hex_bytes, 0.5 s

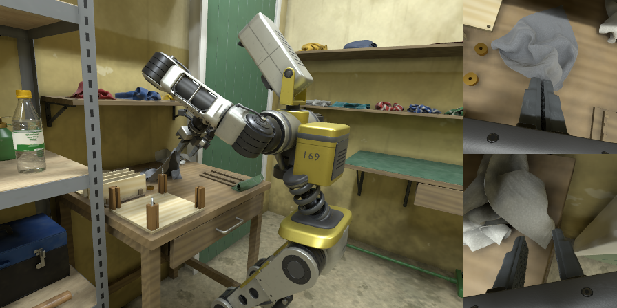R -205 338 1446, -59 80 10, 17 0 99, 30. L -201 228 1061, -55 74 39, 59 0 81, 2. Base. Camera 1182, 1 22 98, 100 -6 0

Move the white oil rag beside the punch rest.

7B97FE93B8037ED7F8BA6800800800800800800FFF800800800
